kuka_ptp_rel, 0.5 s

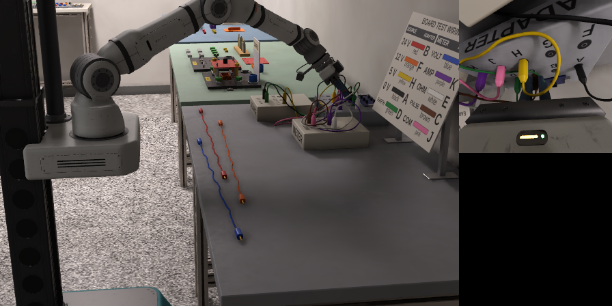R joints -24 60 56 -42 40 69, 850 244 73, 61 -20 -77, 31 95 0, 11. Torso joints 461. Base. Camera 218 -1826 590, 11 94 -32, 99 -12 -1

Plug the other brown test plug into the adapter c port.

PTP_REL {A1 -0.19, A2 0.32, A3 -0.05, A4 -0.86, A5 0.03, A6 0.66}
GRIP(26.3)
